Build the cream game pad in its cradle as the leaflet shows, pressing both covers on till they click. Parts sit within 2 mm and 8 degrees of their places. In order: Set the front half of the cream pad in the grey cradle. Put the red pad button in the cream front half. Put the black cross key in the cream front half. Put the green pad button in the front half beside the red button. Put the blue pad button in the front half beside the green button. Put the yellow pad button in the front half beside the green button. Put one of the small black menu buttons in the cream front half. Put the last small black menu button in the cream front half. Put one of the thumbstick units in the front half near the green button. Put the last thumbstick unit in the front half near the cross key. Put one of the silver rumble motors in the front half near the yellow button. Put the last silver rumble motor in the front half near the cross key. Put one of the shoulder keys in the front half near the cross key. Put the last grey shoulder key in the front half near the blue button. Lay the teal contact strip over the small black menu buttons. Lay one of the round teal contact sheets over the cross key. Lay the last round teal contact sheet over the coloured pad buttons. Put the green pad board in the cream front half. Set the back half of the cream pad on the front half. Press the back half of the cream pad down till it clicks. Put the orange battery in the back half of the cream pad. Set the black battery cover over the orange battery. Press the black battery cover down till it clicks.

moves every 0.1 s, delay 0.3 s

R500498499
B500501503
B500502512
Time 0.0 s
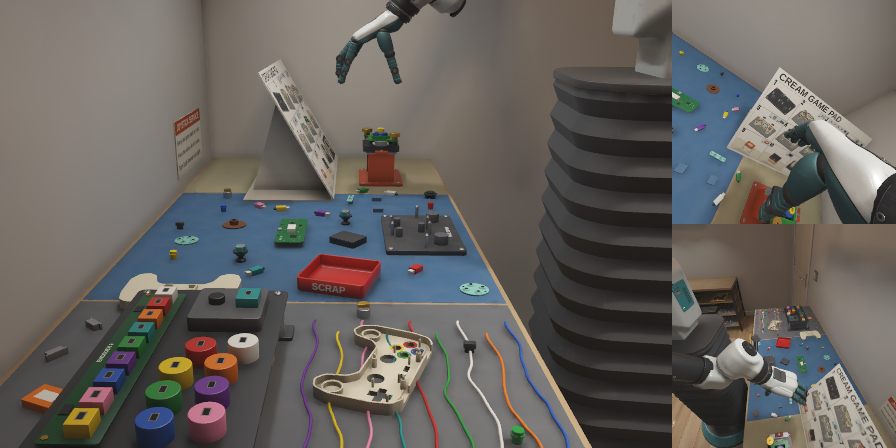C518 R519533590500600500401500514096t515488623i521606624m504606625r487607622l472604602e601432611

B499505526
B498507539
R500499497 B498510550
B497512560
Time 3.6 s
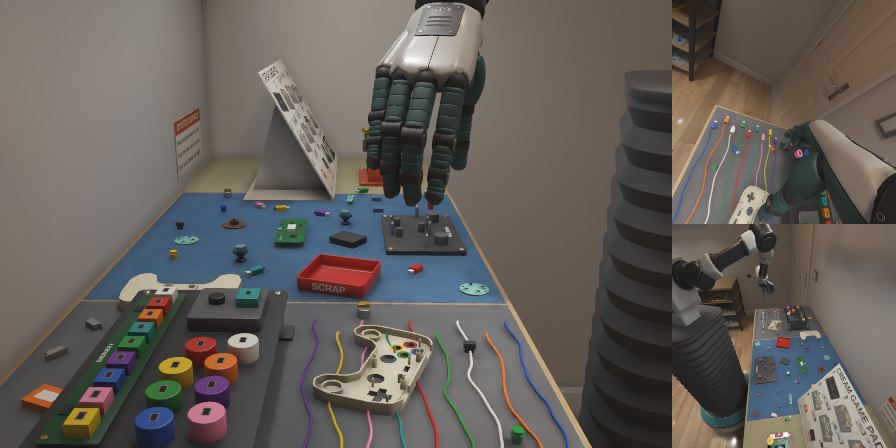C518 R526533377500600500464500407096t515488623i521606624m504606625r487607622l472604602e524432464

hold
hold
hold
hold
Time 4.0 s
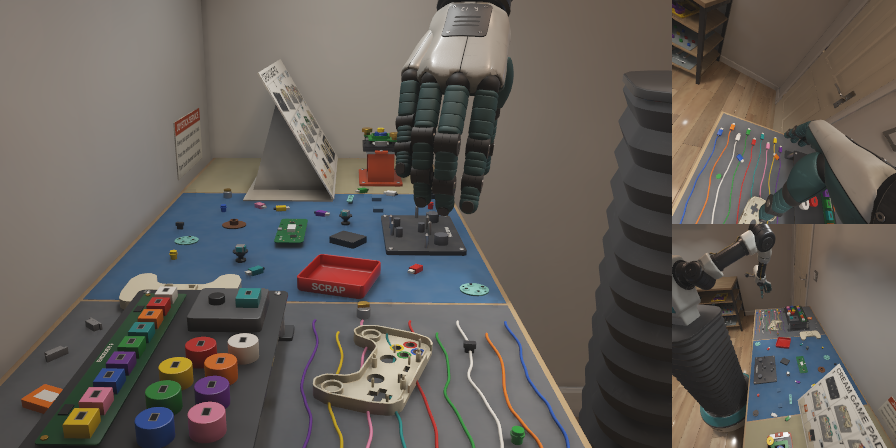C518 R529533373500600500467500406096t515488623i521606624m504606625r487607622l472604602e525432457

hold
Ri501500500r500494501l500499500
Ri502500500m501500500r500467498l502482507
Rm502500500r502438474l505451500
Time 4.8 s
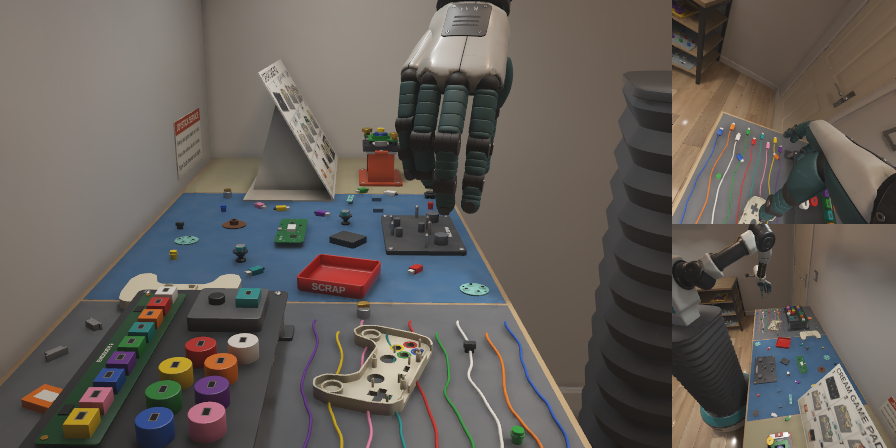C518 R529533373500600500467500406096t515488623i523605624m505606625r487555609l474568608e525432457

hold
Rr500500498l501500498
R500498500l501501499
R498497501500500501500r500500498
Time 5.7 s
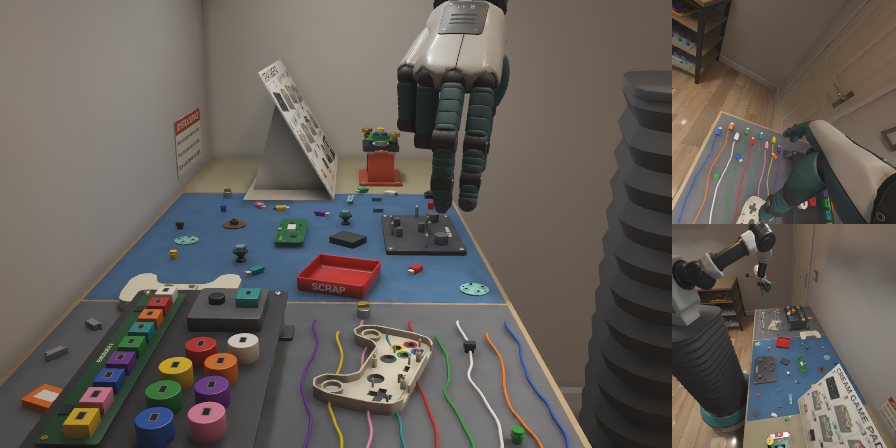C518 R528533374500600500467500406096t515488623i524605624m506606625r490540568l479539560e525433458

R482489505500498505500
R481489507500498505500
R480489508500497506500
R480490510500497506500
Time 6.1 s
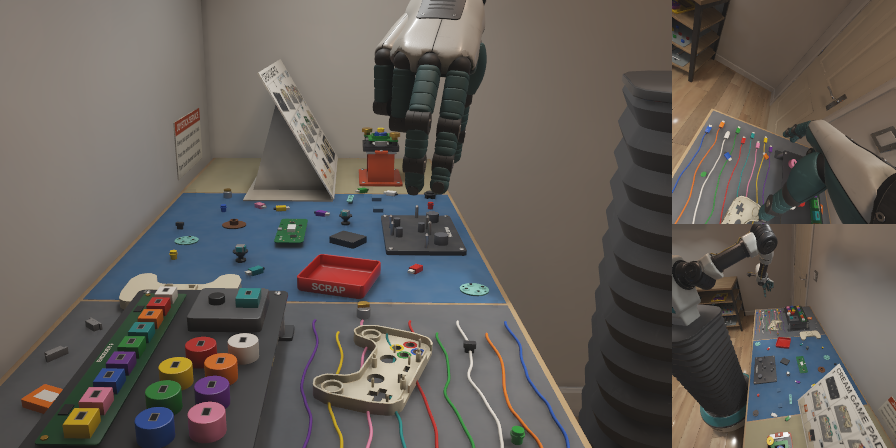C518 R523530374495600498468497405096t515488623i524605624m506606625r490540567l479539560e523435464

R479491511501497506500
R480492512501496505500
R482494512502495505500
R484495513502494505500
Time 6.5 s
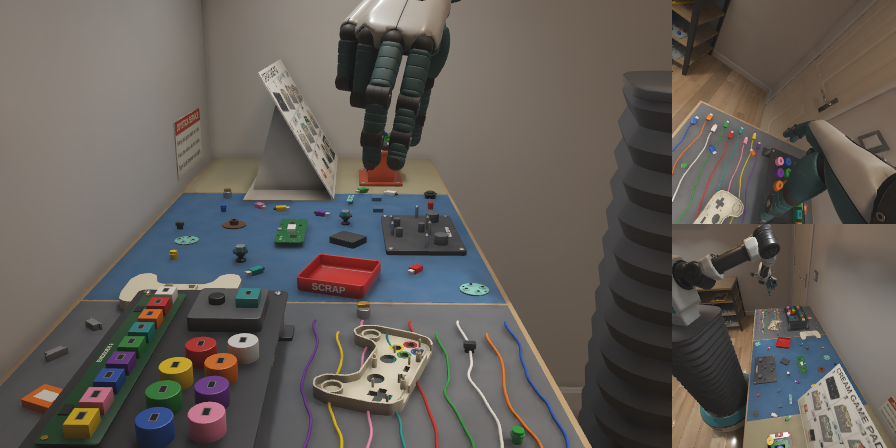C518 R515526377488599498471495404096t515488623i524605624m506606625r490540566l479539560e521438472

R486497514503493505500
R488500514503492504500
R489504514504491503500
R491507515505490502500
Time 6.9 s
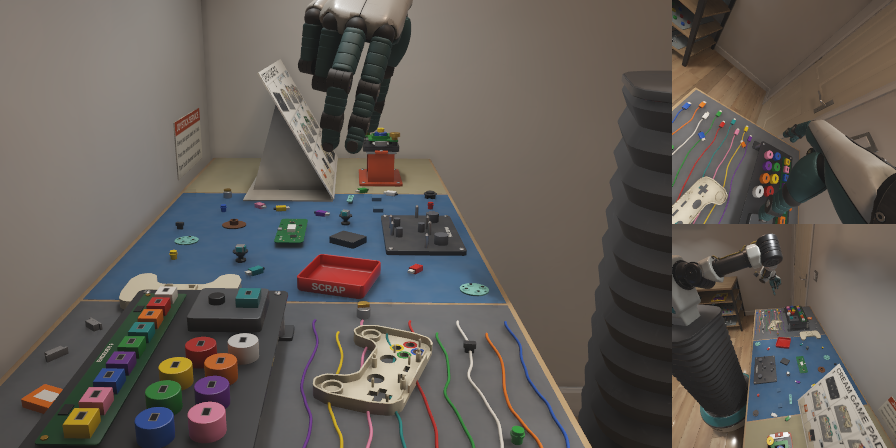C518 R505524382481598499478495403096t515488623i524605624m506606625r490540566l479539560e519446482

R492511516506490502500
R494516518508489502500
R496521520509489501500
R500524521510487499500e502541509
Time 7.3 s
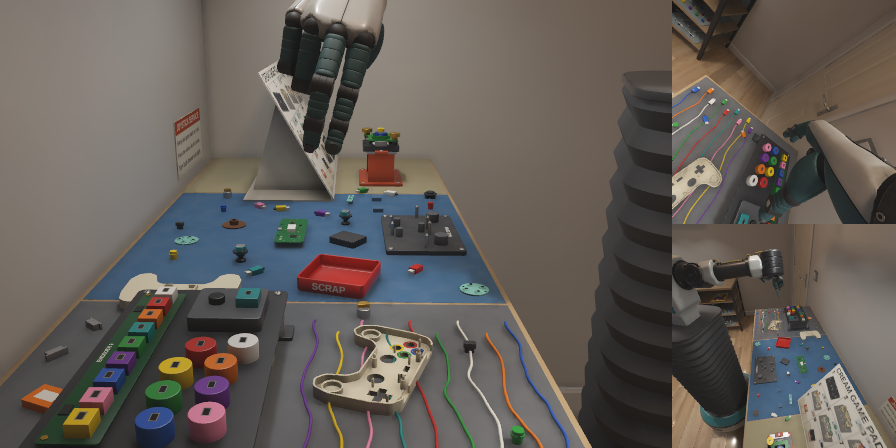C518 R501525388478597501488498401096t515488623i524605624m506606625r490540566l479539560e518457490

R505527521511485497500e505540507
R509528520511483496500e506536504
R514528517509482495500
R518525513507480494500
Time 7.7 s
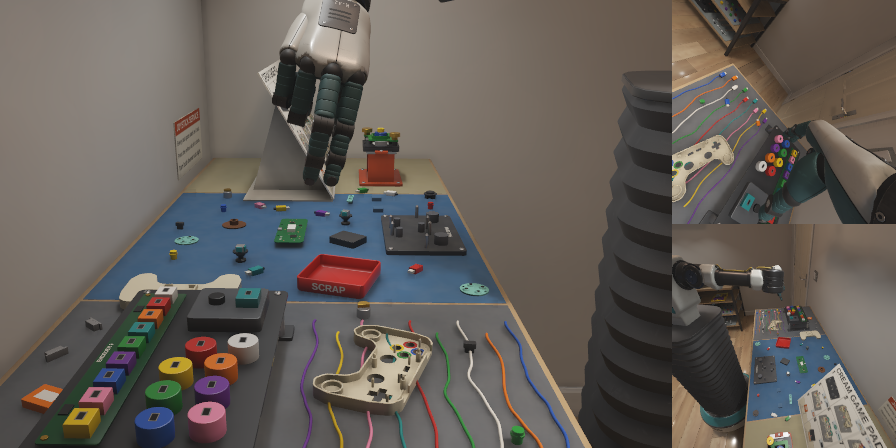C518 R499533396476597508505509401096t515488623i524605624m506606625r490540566l479539560e519473495

R522522510506479493500
R525521507504478492500
R527519505502477491500
R526516503500478491500
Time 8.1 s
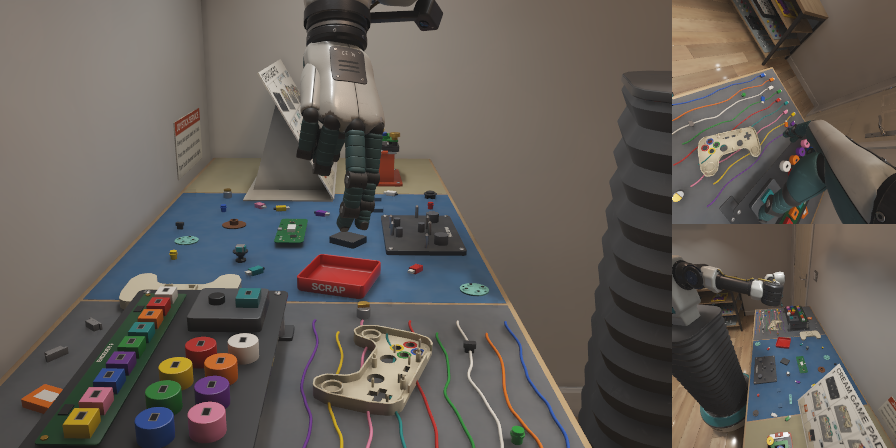C518 R503544403480597515529520406096t515488623i524605624m506606625r490540566l479539560e521486496

R527512501499479492500
R526510500498480493500
R524508498497481493500
R522506498496483493500
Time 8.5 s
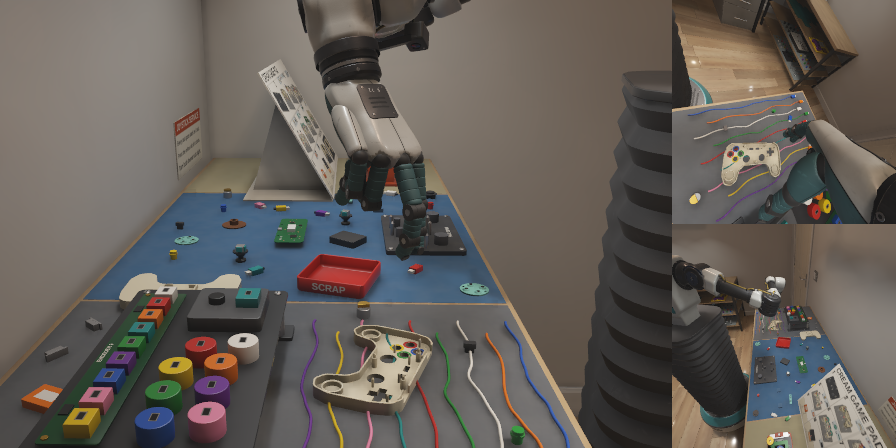C518 R512552405486598513554519418096t515488623i524605624m506606625r490540566l479539560e525499494

R520504497496485494500
R517503498496488495500
R514502498497490496500
R511500498498493497500
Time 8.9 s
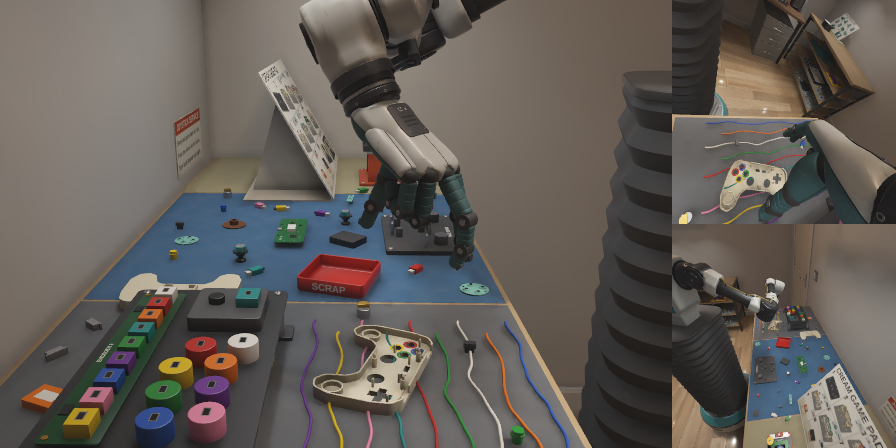C518 R522556405494600506577509437096t515488623i524605624m506606625r490540566l479539560e528507490

R508499498498495498500
R504499499
hold
hold
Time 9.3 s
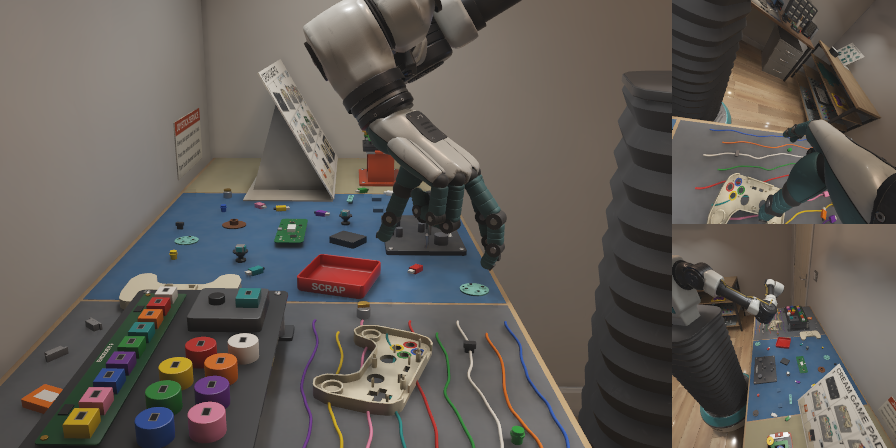C518 R527558404498600501585502448096t515488623i524605624m506606625r490540566l479539560e530511488

R501499500
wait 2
R502498500
hold
R502498500
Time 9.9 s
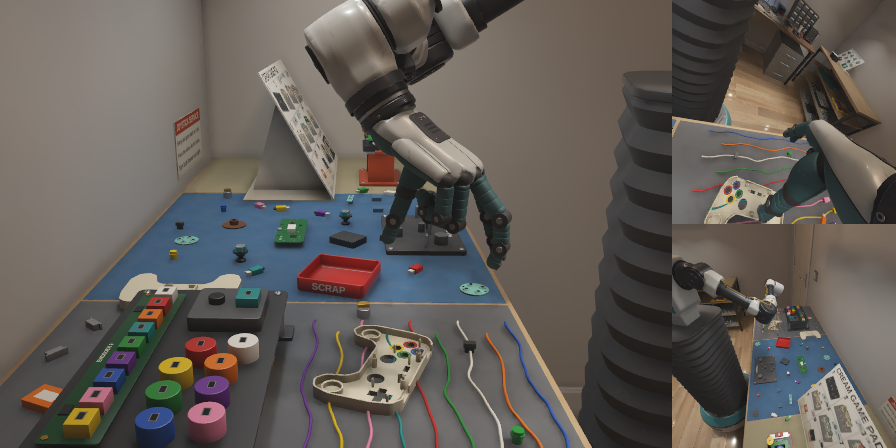C518 R529558404500600500587500451096t515488623i524605624m506606625r490540566l479539560e530512488

R502498499
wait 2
R498504499500499500500
R494512498
R489524496500497500500
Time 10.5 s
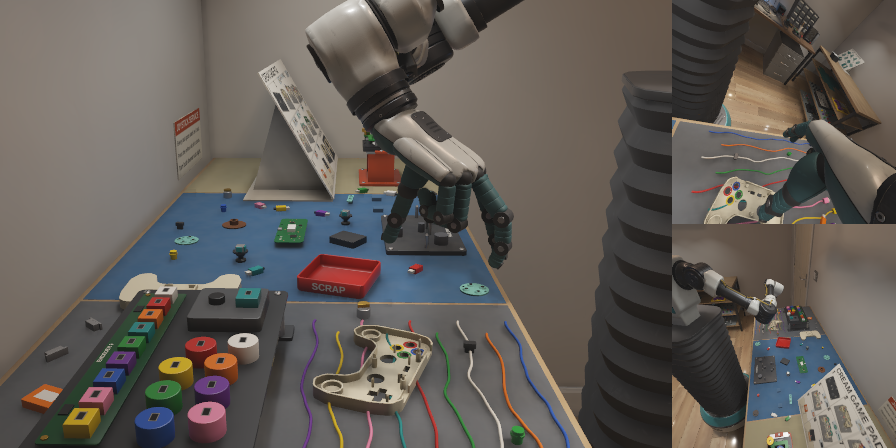C518 R529557404500600500587500451096t515488623i524605624m506606625r490540566l479539560e530512488

R484533495501495500500
R482539494501493500500
R482539494501493500500
R485536495500494500500
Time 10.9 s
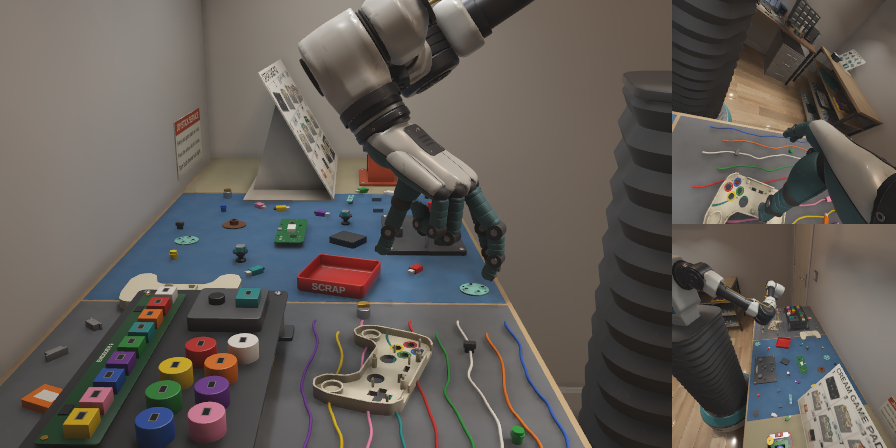C518 R527562403500600500588500452096t515488623i524605624m506606625r490540566l479539560e533516485

R489530496500496501500t500501500i500499500m500499500
R493522498500497501500t500512501i500485501m500488500
R497514499
R499508500t500512501i500493500m500488500
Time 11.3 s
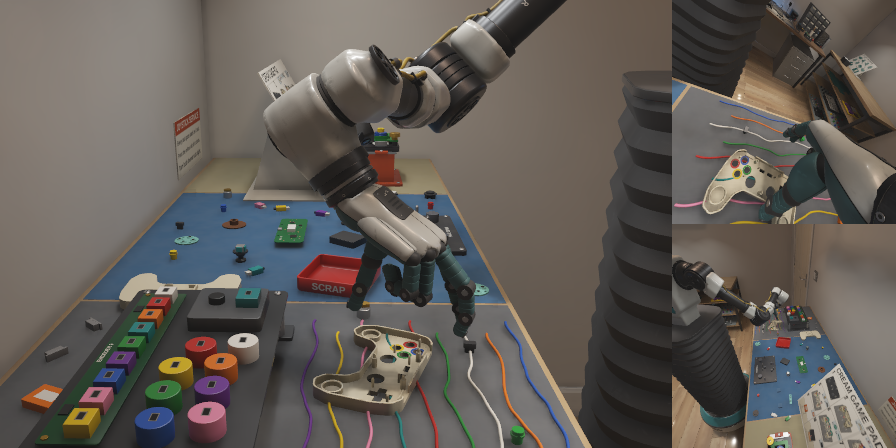C518 R520576401501600501591499459096t515488623i524605624m506606625r490540566l479539560e540526472

R500503500t500504500i500497500m500495500
Rm500499500
Rt500511500i499492500m500495499r500500498l500500498
Rt500503500i500499500m500499500r500500499l500500499
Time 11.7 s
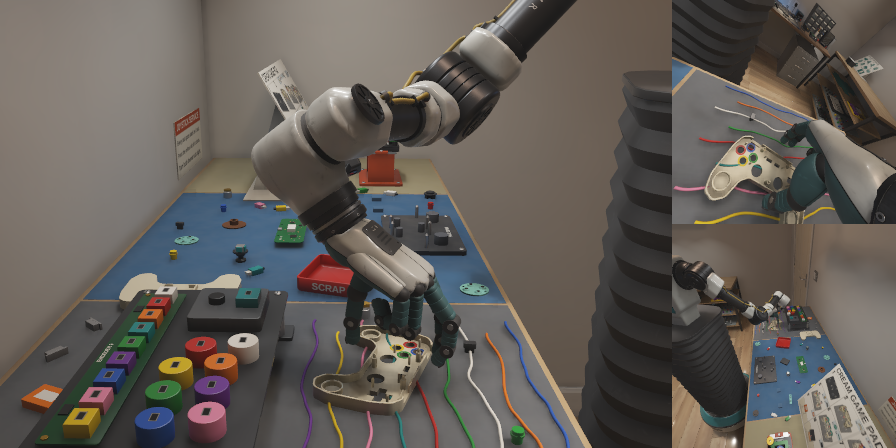C518 R517585400501600501593500462078t515500624i524591625m506594625r490540566l479539560e542528467

Rt500513500i500495500m500493500r500500498l500500499
Rt500496500i500503500m500501501r500500501l500500501
Ri500503500m500501500
hold
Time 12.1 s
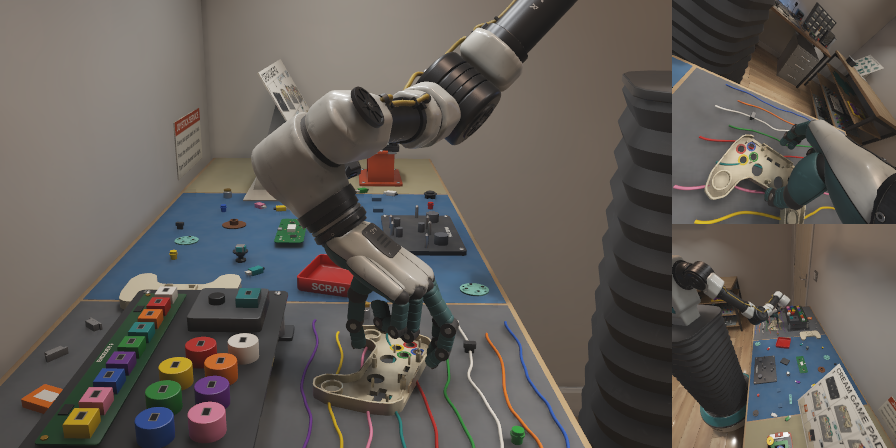C518 R517585400500600501593500462066t515508625i523587625m506590625r490540565l479539559e543528467

hold
R501498501
hold
hold
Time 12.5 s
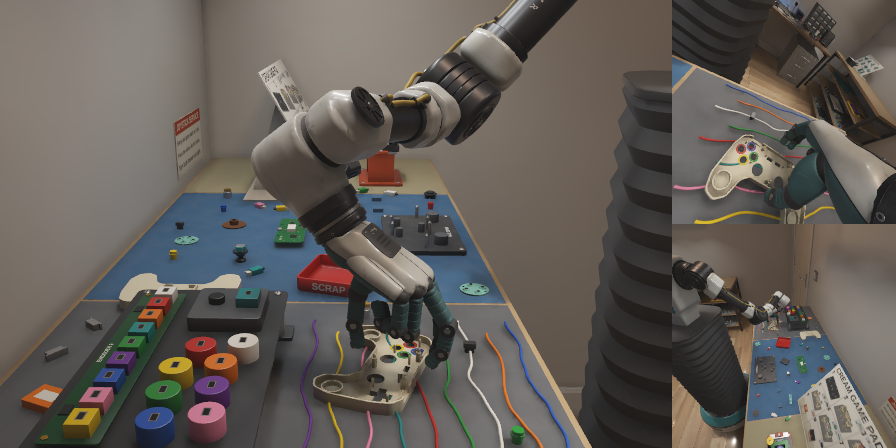C518 R517585400500600501593500462071t515504625i524590626m506590625r490540566l478539560e543528467

hold
R501504500
R500509501
R501511501500501501500
R500509500
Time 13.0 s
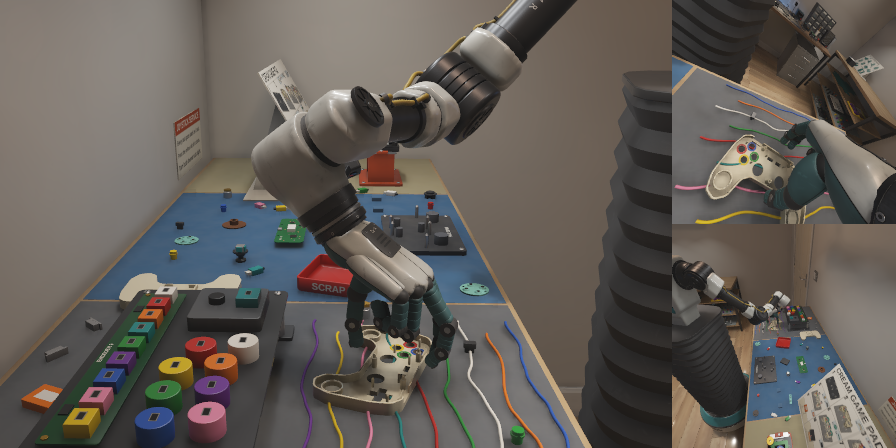C518 R517585400500600501593500462071t515504625i524590626m506590625r490540566l478539560e542528467

R501506500
R501504500
R502502501
R501501500t500505500i500495500m500494500
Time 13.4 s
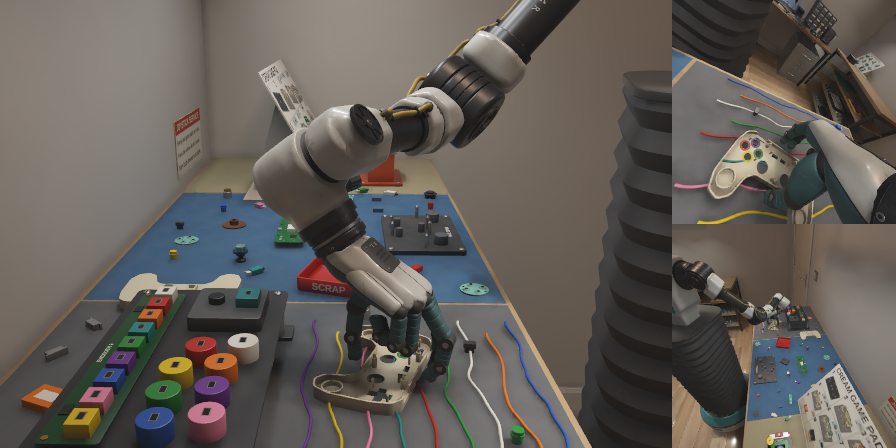C518 R517590400500600501592501461071t515504625i524590626m506590625r490540566l478539560e544529466

Rt500511500i500489500m500488500
R501499500t500511500i500489500m500488500
Rt500510500i500489500m500488500
Rt500503500i500499500m500499500
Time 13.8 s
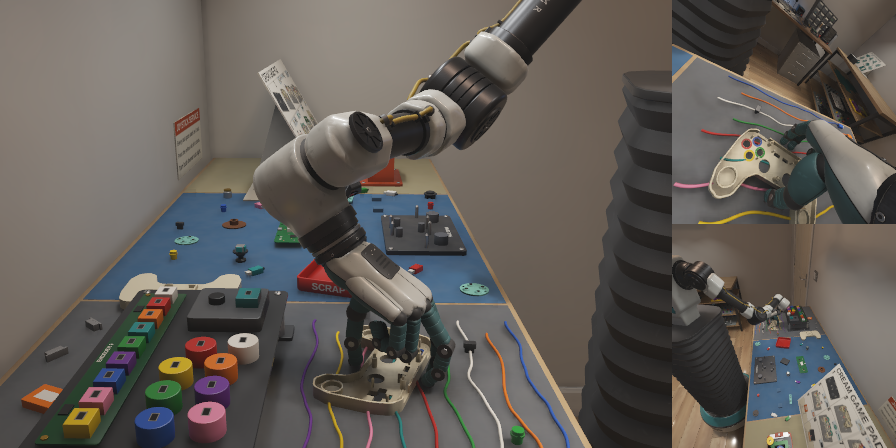C518 R517591400499600501592501461066t515506625i524587626m506587625r490540566l478539560e544530465

R501499501500500500500t501514498i499496499m500495498r500500497l501500498
R501499501t502525496i499492499m500491497
Rt502526495i499489498m500489497r500500497l501500497
Rt501527495i499485498m500485497r500500497
Rr500500497l501500498
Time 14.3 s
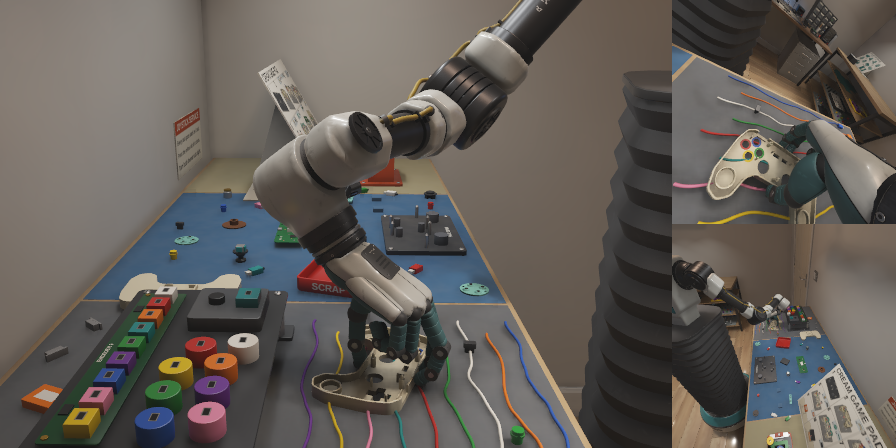C518 R517591400500600500592501461054t515511625i524581626m506581625r490540566l479539559e544530465

R501497500r500500497l500500498
R501495500i499486498r500500497l500500498
R501492500500501500500
R502486500500505500500r500501497l500501498
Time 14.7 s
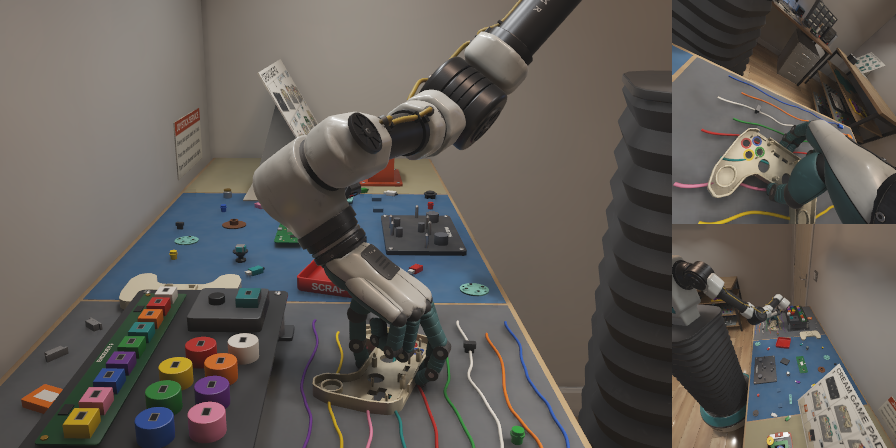C518 R517591400500600500592501461052t515513624i524580625m506580625r490540561l479539556e544530465

R503480498500512500500
R505476496500521500500
R508477493500528500500r500501499l500501498
R510482491499532500500
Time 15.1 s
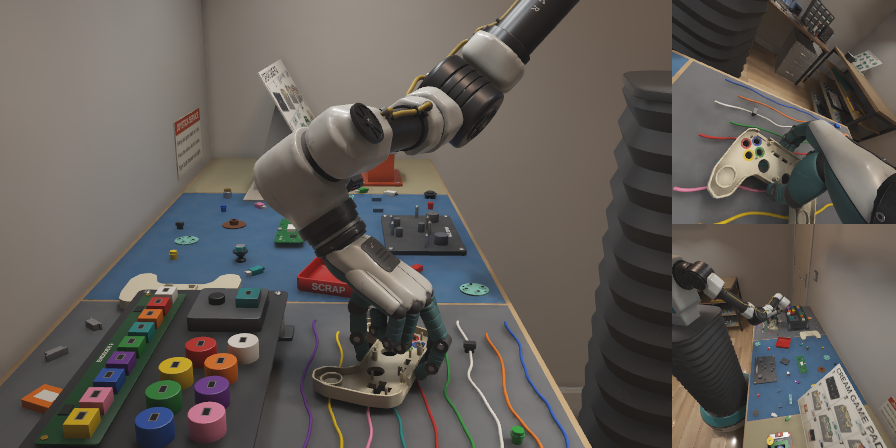C518 R517588400500600501591500458052t515513625i524580625m506580625r490540558l478540553e544529467

R512486489499533500500
R512490488500533500500r500501499
R513492487500533500500
R513495487500533500500
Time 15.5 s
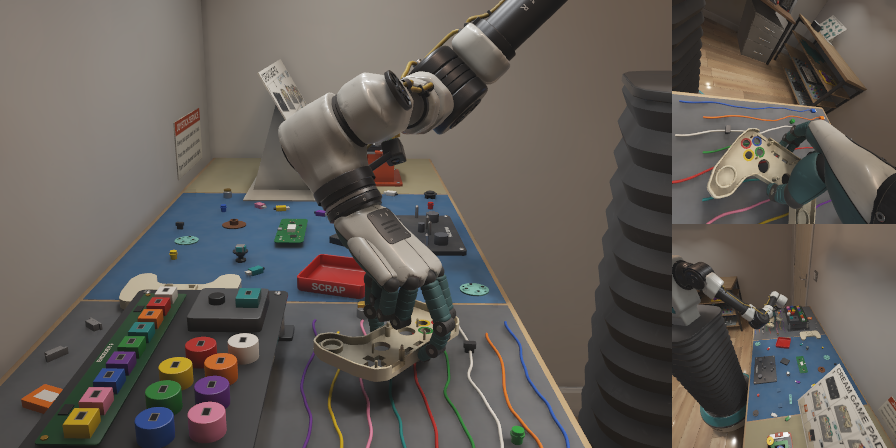C518 R519581398500600501573501432052t515513625i524580625m506580625r490541557l478541551e541527479

R513497487500533500500
R513498487500533500500
R513498486500533500500
R513499486500533501500
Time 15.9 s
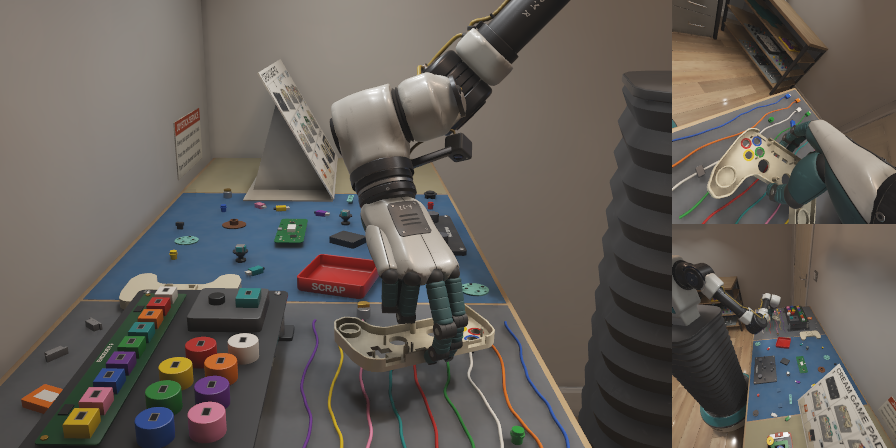C518 R523578393500600501537500407052t515513625i524580625m506580625r490542556l478541551e544529487

R514499485500533501500
R515499484500533501500
R516499483500531500500
R514501485501523500500
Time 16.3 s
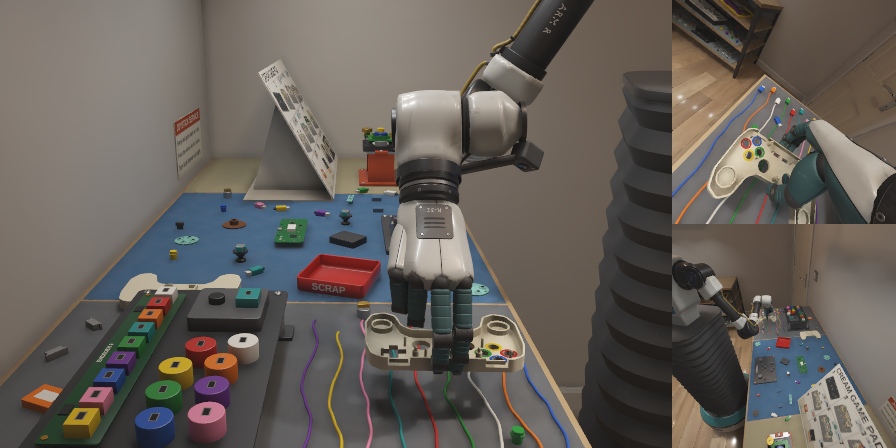C518 R528578387500600500489500401052t515513625i524580625m506580625r490542556l478541551e558539485

R511501488501515500500
R507502493501507501500
R504501496
R502501499
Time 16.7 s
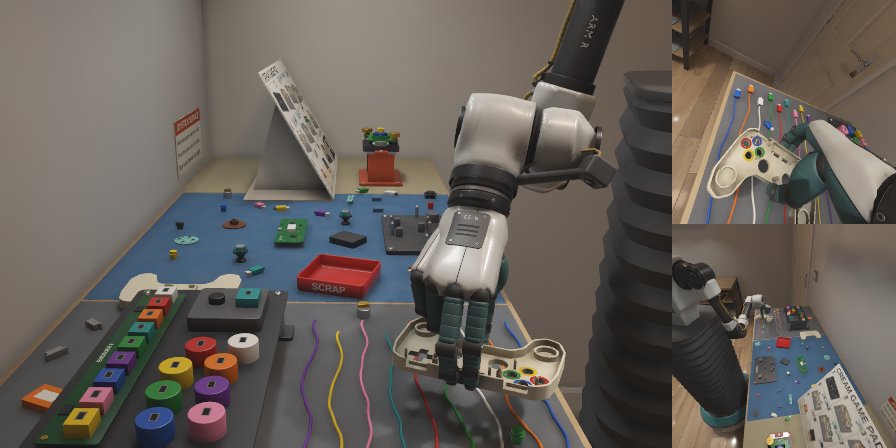C518 R534579381501600500454500411052t515513625i524580625m506580625r490542556l478541551e577548474

hold
hold
hold
hold
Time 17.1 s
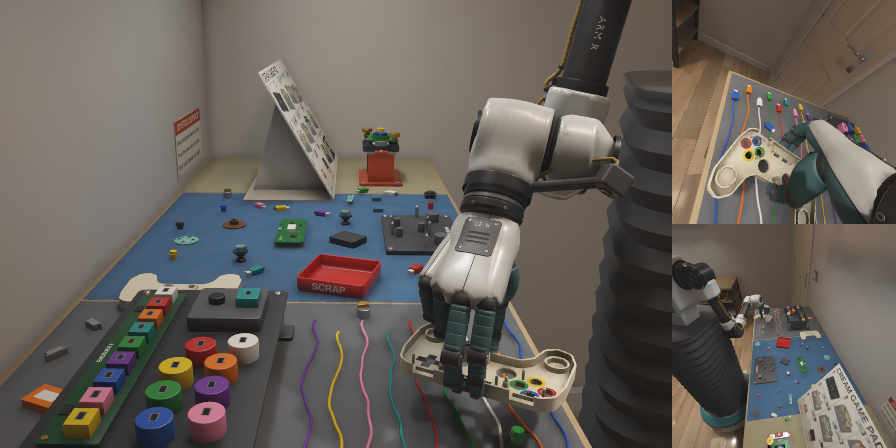C518 R535579380500600500450500413052t515513625i524580625m506580625r490542556l478541551e582549470

B500500496
B499501487
B498502477
B498502468
B497502460
B497503451
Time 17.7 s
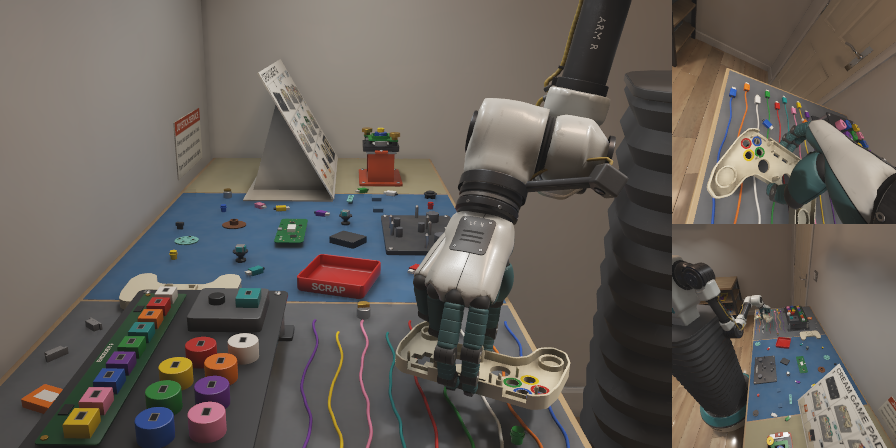C518 R533580382500600500449500414052t515513625i524580625m506580625r490542556l478541551e582549471

B496504443
B496504436
B495505431
B495505424
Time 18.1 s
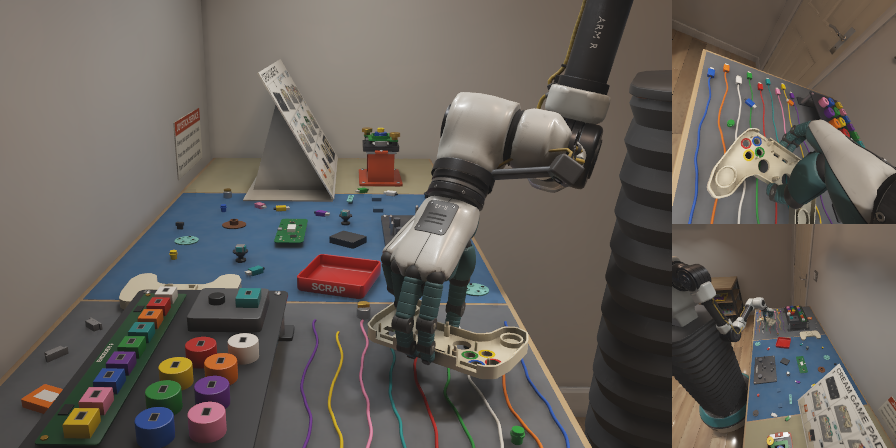C518 R526580397500600500438500421052t515513625i524580625m506580625r490542556l478541551e585549478

B495506420
B495506418
B494506415
B494505414
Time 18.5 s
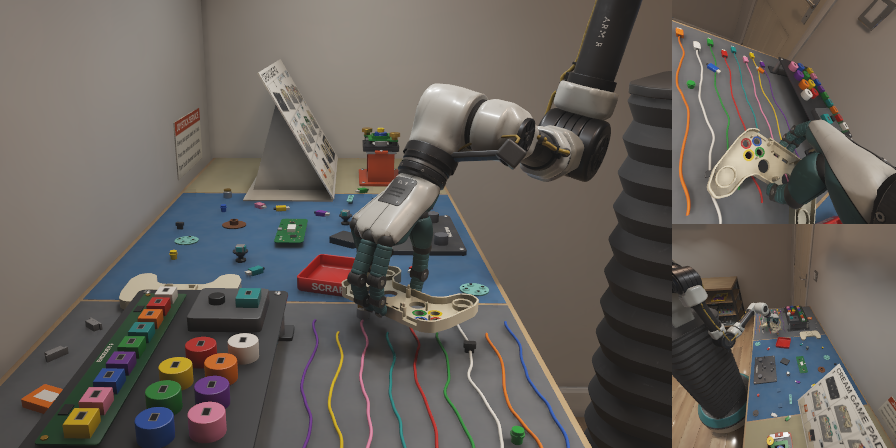C518 R518580424500600500424500435052t515513625i524580625m506580625r490542556l478541551e592549490

B495506414
B495506415
B495506417
B495505422
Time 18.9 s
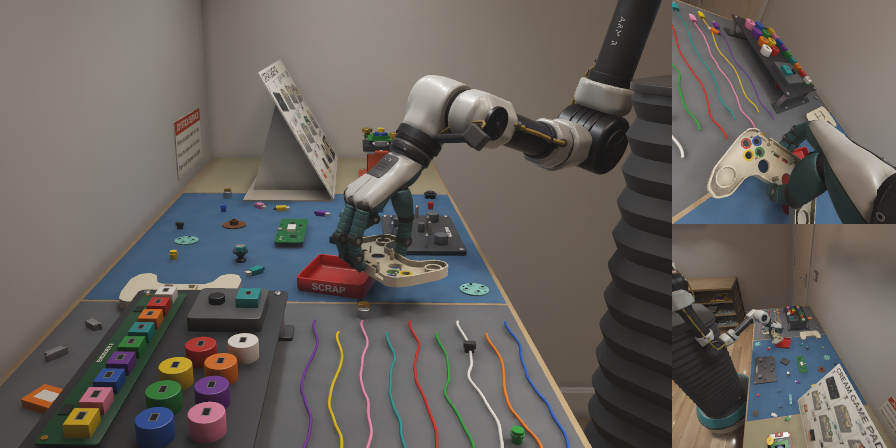C518 R516580456500600500410500456052t515513625i524580625m506580625r490542556l478541551e604549503

B495505425
B495504431
B496504436
B496504444
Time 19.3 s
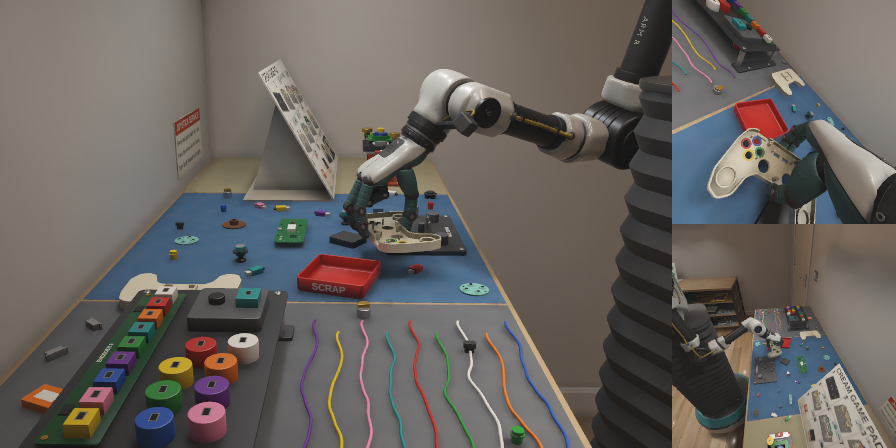C518 R521579486500600500402500478052t515513625i524580625m506580625r490542556l478541551e618549512

B497503453
B497503461
B498502470
B499502479
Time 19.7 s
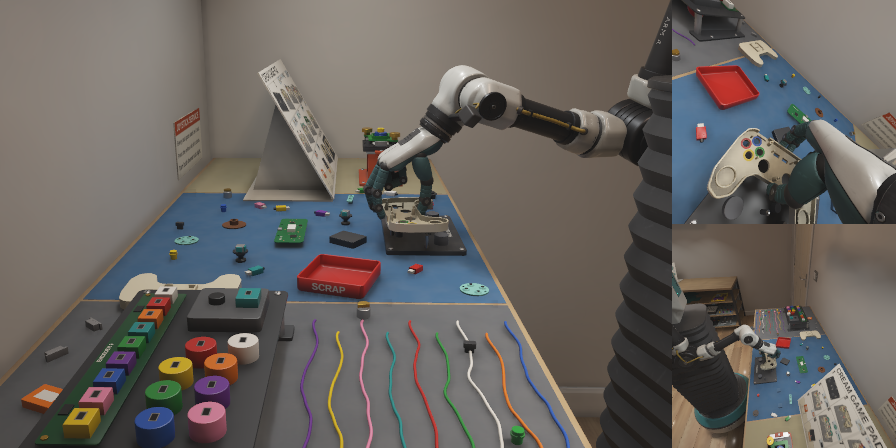C518 R530580508500600500400500495052t515513625i524580625m506580625r490542556l478541551e630549516

B500500489
hold
hold
hold
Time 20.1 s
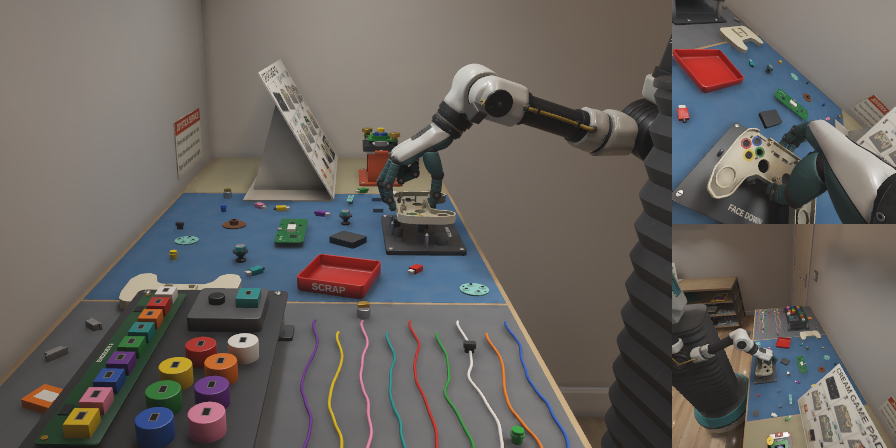C518 R535579517500600500400500503052t515513625i524580625m506580625r490542556l478541551e636549518

hold
hold
R499497496500499500500t503527495r499501499
R497497494500498500500
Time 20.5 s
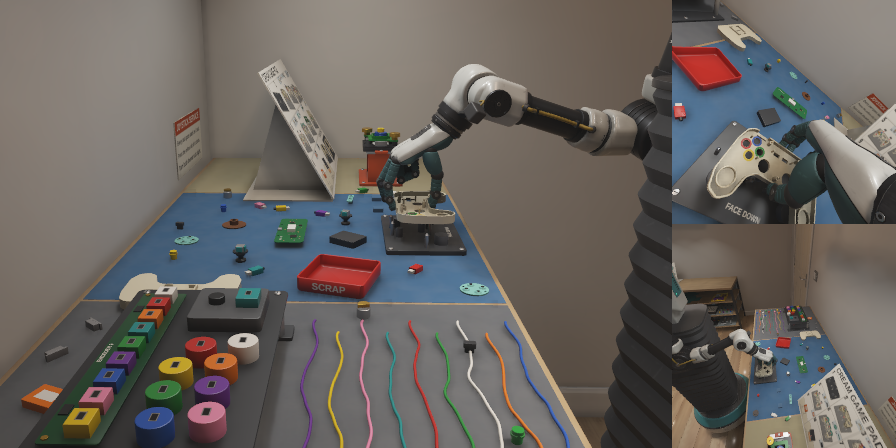C518 R535580518500600500400500504052t515513625i524580625m506580625r490542556l478541551e637549518

R497500494
R499503497
R500503499
R501501499
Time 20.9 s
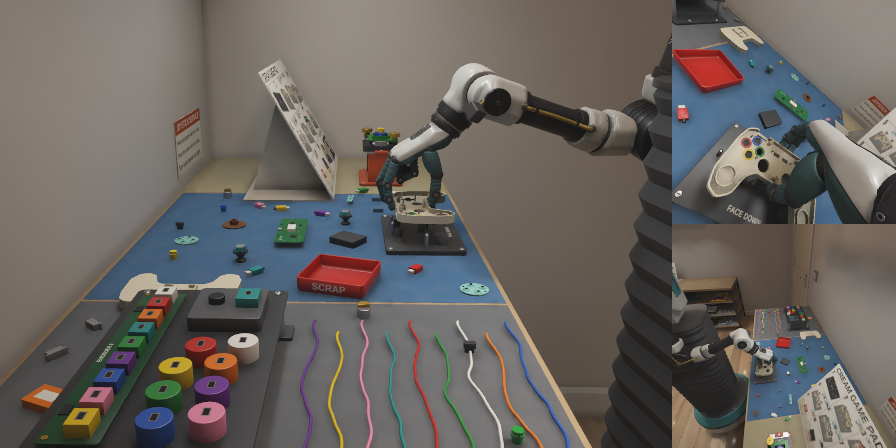C518 R534579517500600500400500502052t516513625i524580625m506580625r490543556l478541551e636549517

hold
Rt500527495
hold
hold
R500499499500499500500
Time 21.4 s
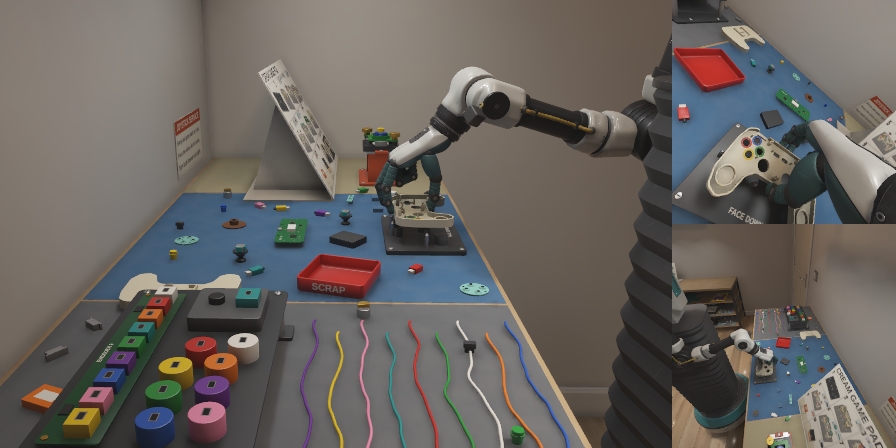C518 R534581517500600500400500502052t516513625i524580625m506580625r490543556l478541551e636549516

R501500499500498500500
R501502499
R501503499
R500504499
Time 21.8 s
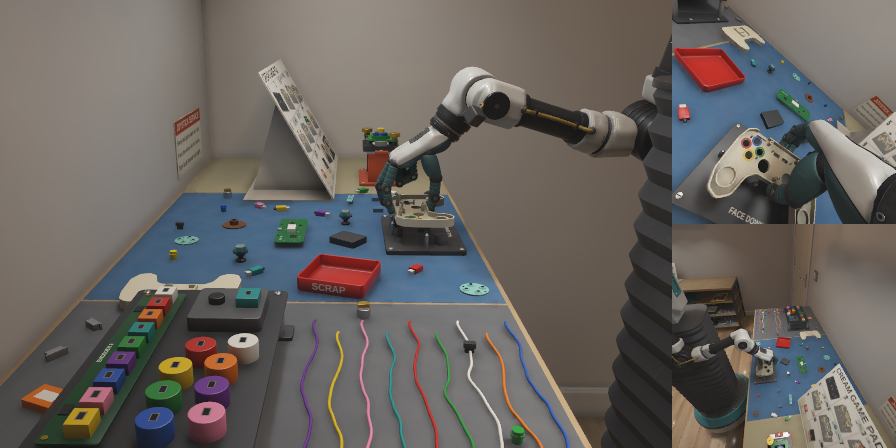C518 R534581516500600500400500502052t515513625i524580625m506580625r490543556l478541551e636549516

R500503499
R501503499
R501502499
R501503499
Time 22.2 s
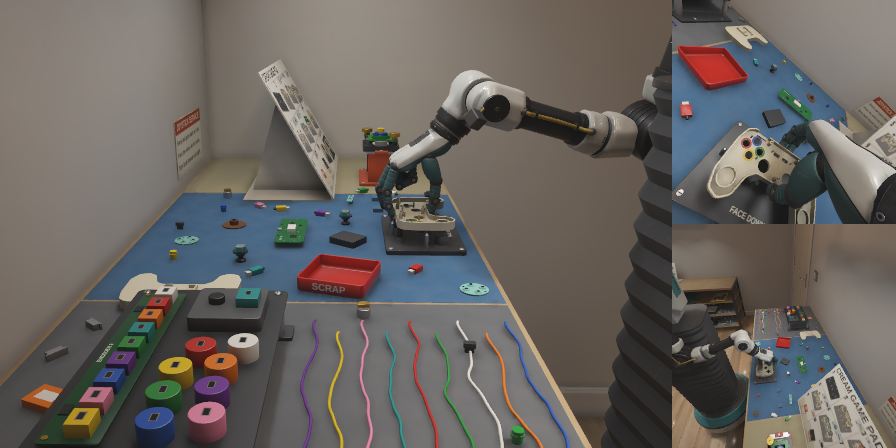C518 R534582516500600500400500500052t515513625i524580625m506580625r490543556l478541551e636549517

R500503499
hold
hold
hold
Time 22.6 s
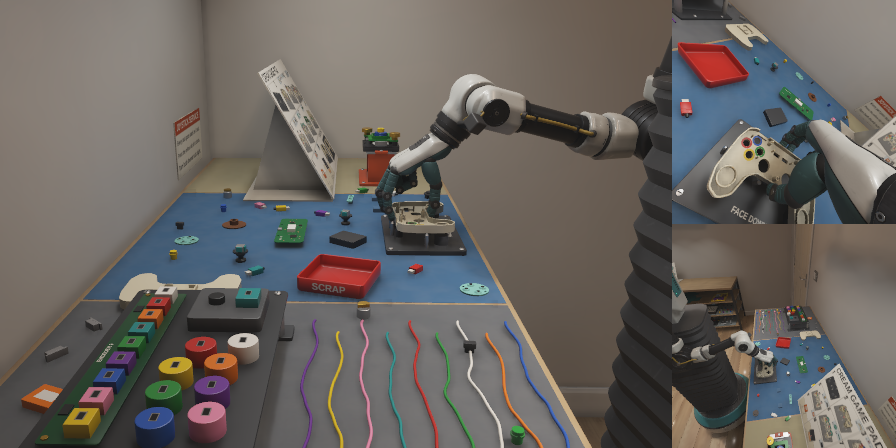C518 R534584516500600500400500500052t515513625i524580625m506580625r490543556l478541551e637549516

Rt501521497i500490499m499489498
Rt500507500i500497500m500496500
Rt500499500i500501500m500501500
Rt500497500i500503500m500503500
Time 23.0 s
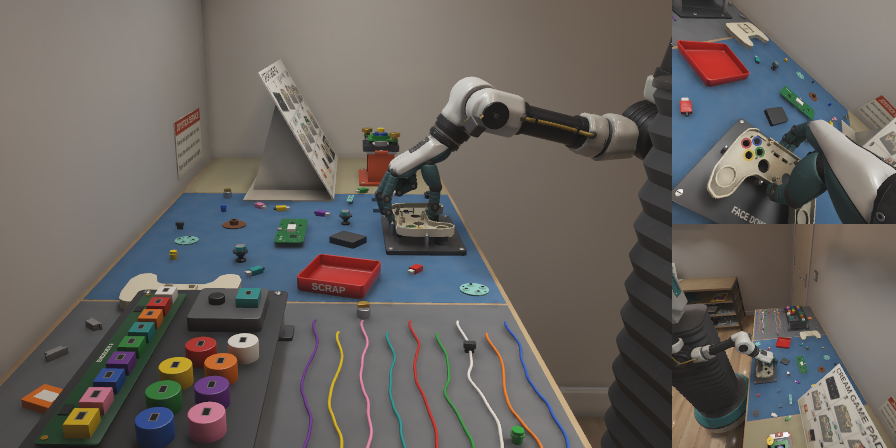C518 R534585516500600500400500500052t515513625i524580625m506580625r490543556l478541551e637549516

Rt500495500i500505500m500505500
Rt500494500i500507500m500507500r500498504l500499504
Rt500496500i500504500m500504500r500499504l500499503
Rt500499500r500498507l501498506
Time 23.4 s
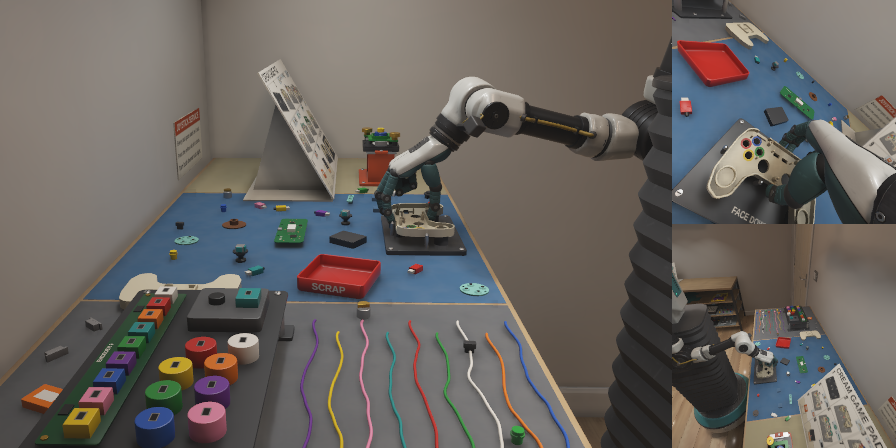C518 R534585516500600500400500500057t515510625i524582625m506582626r490543556l478541551e637549516

Rl501500503
Rr500500504l500500503
Rr500500502l500500502
Rr500500502
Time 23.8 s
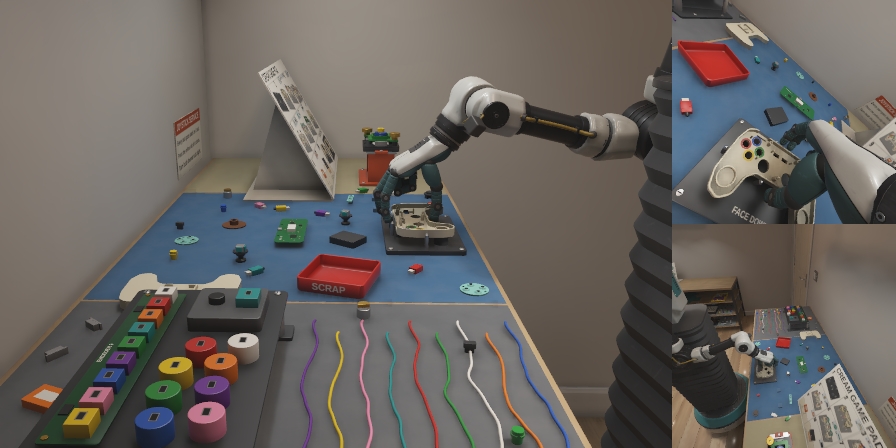C518 R534585516500600500400500500067t515506625i524588625m506588626r490541560l478540555e637549516

hold
Rr500500502l501500501
R500494499
R500486499
R500481499
R501482499
